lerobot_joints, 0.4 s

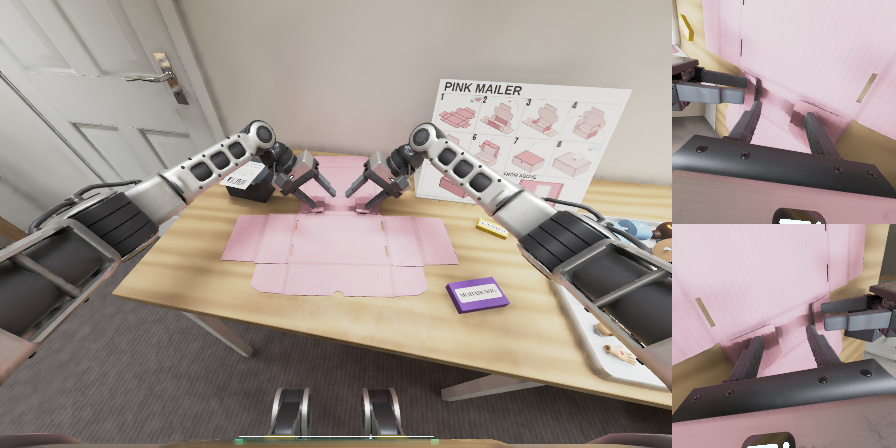R joints 59 22 -53 62 87 -77 28, 559 -62 845, 1 62 -78, 2 78 62, 60. L joints 65 20 -64 58 95 -72 26, 563 38 845, -2 -62 -79, 1 79 -62, 60. Torso joints 376. Base. Head 0 49. Camera 118 0 1246, 66 0 -75, 0 -100 0
{"right_j1.pos": 58.6, "right_j2.pos": 21.6, "right_j3.pos": -52.7, "right_j4.pos": 62.2, "right_j5.pos": 86.8, "right_j6.pos": -76.7, "right_j7.pos": 27.6, "right_grip.pos": 54, "left_j1.pos": 64.8, "left_j2.pos": 19.7, "left_j3.pos": -63.8, "left_j4.pos": 57.6, "left_j5.pos": 95.0, "left_j6.pos": -72.2, "left_j7.pos": 25.9, "left_grip.pos": 54, "t1.pos": 375.6, "forward.pos": 0.0, "left.pos": 0.0, "turn_left.pos": 0.0, "pan.pos": 0.0, "tilt.pos": 48.7}

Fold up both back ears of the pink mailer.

{"right_j1.pos": 63.2, "right_j2.pos": 28.0, "right_j3.pos": -54.5, "right_j4.pos": 76.6, "right_j5.pos": 83.7, "right_j6.pos": -85.5, "right_j7.pos": 40.4, "right_grip.pos": 54, "left_j1.pos": 70.7, "left_j2.pos": 26.9, "left_j3.pos": -66.5, "left_j4.pos": 72.9, "left_j5.pos": 91.3, "left_j6.pos": -79.6, "left_j7.pos": 39.2, "left_grip.pos": 54, "t1.pos": 376.0, "forward.pos": 0.0, "left.pos": 0.0, "turn_left.pos": 0.0, "pan.pos": 0.0, "tilt.pos": 48.7}
